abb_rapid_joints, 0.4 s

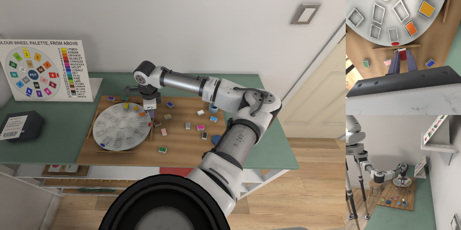R joints 52 85 -95 111 83 -87 -30, 704 29 82, 1 0 -100, 100 -1 1, 18. Torso joints 685. Base. Head -7 53. Camera 244 -9 668, 60 -7 -80, -12 -99 0
MoveAbsJ [52.2,84.8,-95.4,110.9,82.7,-86.6,-30.4], vmax, fine, tool0;
g_MoveTo 17.8;
Set_torso [684.9];
Set_base [0.0,0.0,0.0];
Set_head [-6.9,53.1];

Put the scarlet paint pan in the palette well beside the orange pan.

MoveAbsJ [47.7,82.3,-96.9,112.5,80.0,-86.4,-16.5], vmax, fine, tool0;
g_MoveTo 0.0;
